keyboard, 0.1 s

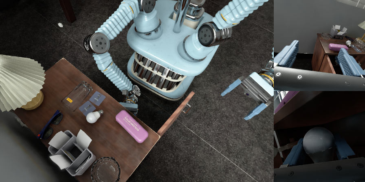R -44 814 222, -15 -36 -92, -99 7 14, 64. L 346 555 226, -81 10 -58, -59 -4 81, 94. Camera 1184, 2 90 44, 100 -2 0

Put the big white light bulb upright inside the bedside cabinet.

R> a7 f1 s8 e1 x4
